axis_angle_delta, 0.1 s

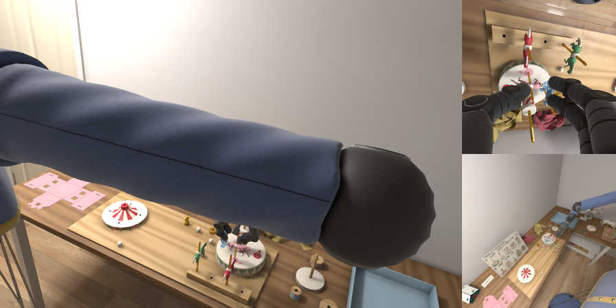R 650 -365 974, 18 28 -94, -37 91 20, 25, tips 0 -24 177, 15 23 178, -15 23 178. Base. Camera 16 -803 1645, 71 54 -45, 64 -76 10

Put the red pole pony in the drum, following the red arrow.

position: -2.2 -1.9 -2.9; rotation: 0.40 0.11 -0.91 8.8; gripper: 2.4; thumb: 0.0 0.0 0.0; index: 0.0 0.0 0.0; middle: 0.0 0.0 0.0
